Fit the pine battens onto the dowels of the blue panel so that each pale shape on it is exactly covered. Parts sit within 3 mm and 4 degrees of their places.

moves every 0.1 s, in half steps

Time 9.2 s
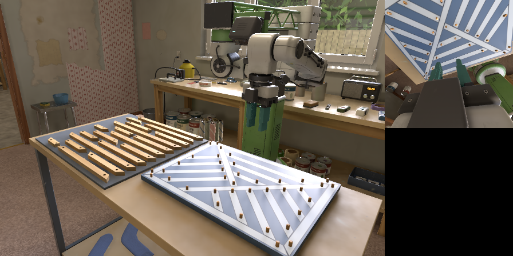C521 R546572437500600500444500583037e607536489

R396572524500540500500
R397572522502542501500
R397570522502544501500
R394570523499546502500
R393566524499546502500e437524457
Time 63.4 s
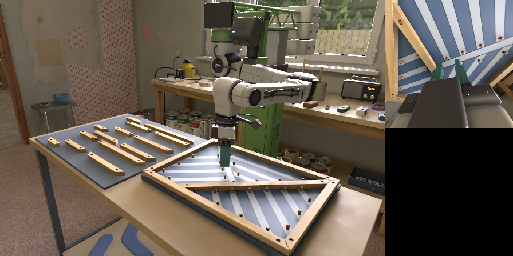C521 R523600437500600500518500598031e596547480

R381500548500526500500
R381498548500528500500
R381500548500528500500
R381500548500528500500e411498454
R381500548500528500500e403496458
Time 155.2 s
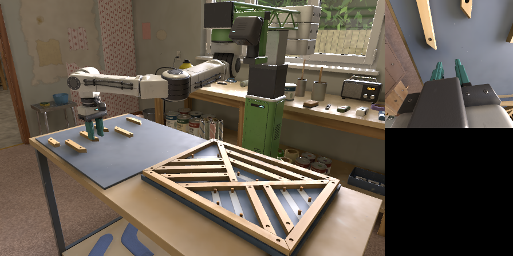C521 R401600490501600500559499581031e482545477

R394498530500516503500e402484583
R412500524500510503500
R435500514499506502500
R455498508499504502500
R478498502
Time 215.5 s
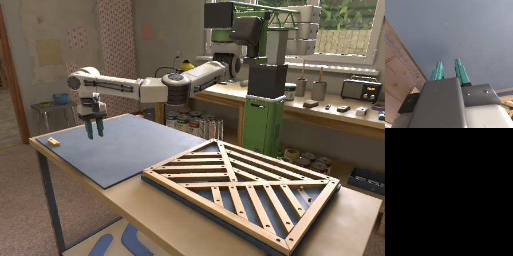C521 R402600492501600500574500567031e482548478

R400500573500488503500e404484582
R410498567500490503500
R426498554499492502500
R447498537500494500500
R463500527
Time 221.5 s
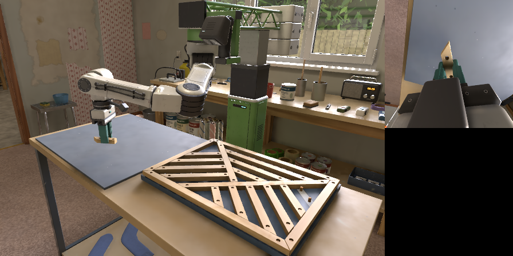C521 R422600477499600500509500600021e502553457

R628500446501454498500e637488495
R628500446501452498500e636504510
R628500446501452498500e635508521
R630500448501454498500e631506531
R628500449500454500500e624506541
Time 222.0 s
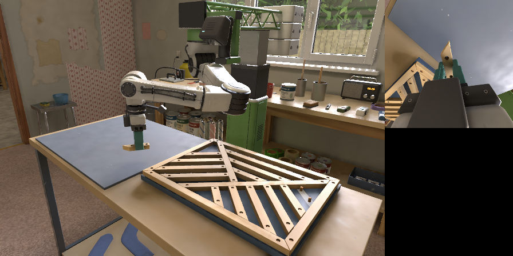C521 R456600463500600500467500594021e538553461

R627498448500452500500e622506550
R625500447500452500500e613500555
R627500448500454497500
R627498448500454497500
R627498448500454500500
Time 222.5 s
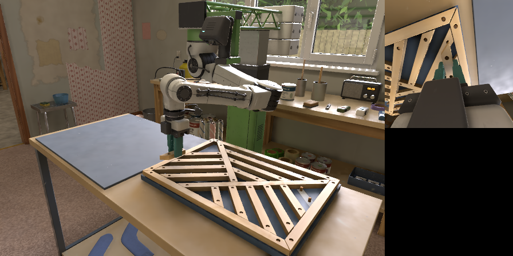C521 R489600449500600500430500572021e567554476

R627500448500454500500e572500563
R627500448500456500500e562496560
R625500447498458499500e554490554
R627500448498460499500e544492548
R627498448500462500500e534492540
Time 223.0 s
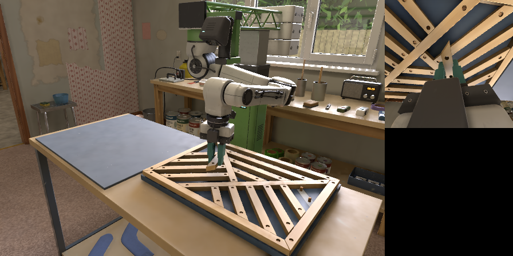C521 R523600435500600500408500539021e583553491

R627498448500464500500e528492535
R625500447498464499500e520488524
R625498447498466499500e515488517
R627498448498470499500e508486506
R625500450498474499500e503486500
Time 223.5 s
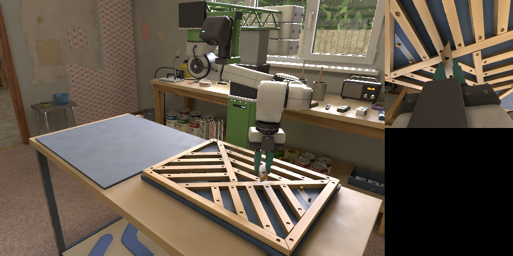C521 R556600421499600500400499508021e588550497

R621502449498476499500e496482489
R606510455498484499500
R586518464500490497500
R553528476
R526530487
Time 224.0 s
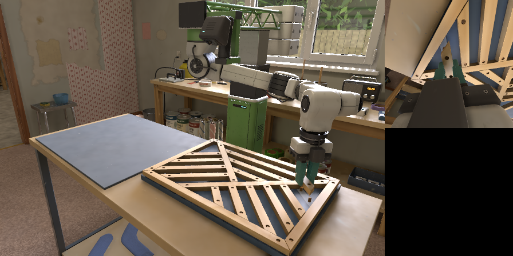C521 R581603412500600500400500494021e586549494

R507522495
hold
hold
hold
R498502499
R497506497
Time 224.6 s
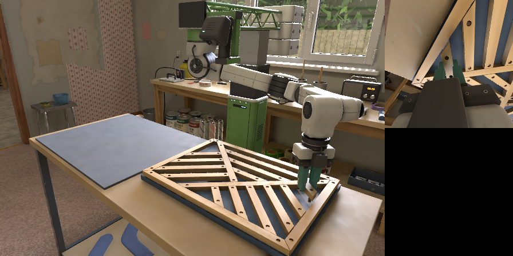C521 R583607411500600500400500495021e585550493

R498508499
R500508500
R500510500
R500514500
R500514500
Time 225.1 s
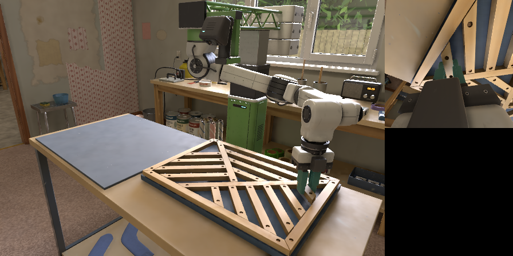C521 R583609410500600500400500495021e585551493

R500518500
R500514500
R500510500
R500506500
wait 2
R500504500500500500510
hold
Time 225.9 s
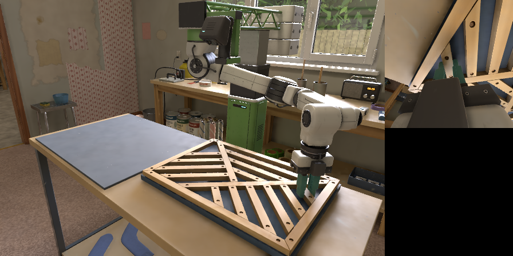C521 R583612410500600500400500495021e584553493

hold
hold
hold
hold
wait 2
R500484500
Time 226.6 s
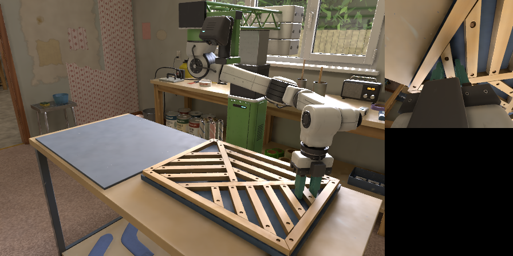C521 R583613410500600500400500495031e584553493

R500464500
R499440502e507468501
R493426505e511458506
R483412512e512452507
R471408517
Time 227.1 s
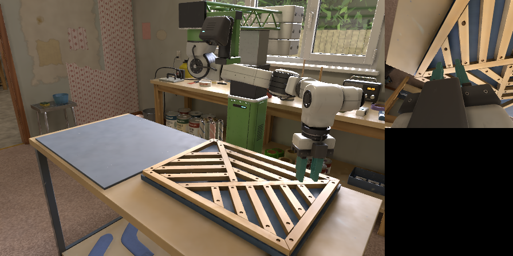C521 R581597411500600500400500495031e586545494

R462416521
R462434521
R468452520
R475468516
R487484507
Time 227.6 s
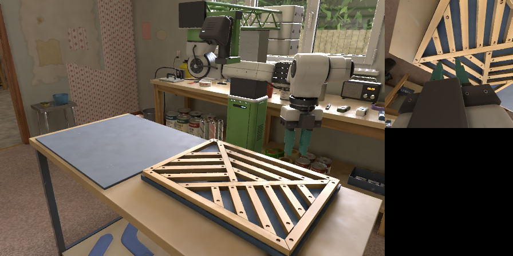C521 R572581416500600500400500495031e588538496

hold
hold
hold
R499500502
hold
hold
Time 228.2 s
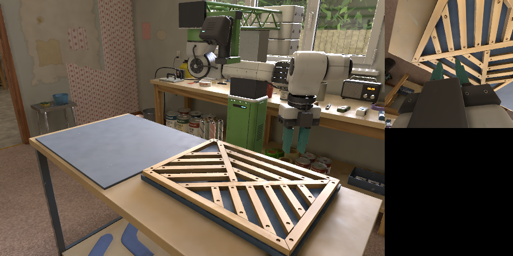C521 R572580417500600500400500495031e588538496

hold
hold
hold
hold
hold
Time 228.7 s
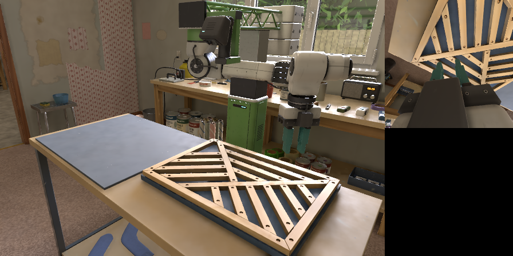C521 R572580417500600500400500495031e588538496

hold
hold
hold
hold
hold
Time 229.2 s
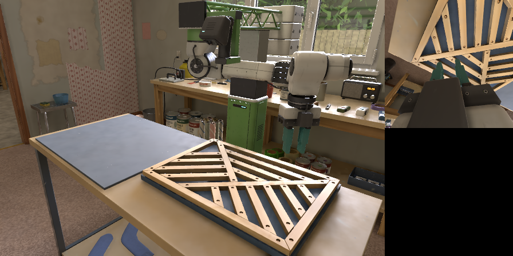C521 R572580417500600500400500495031e588538496

done
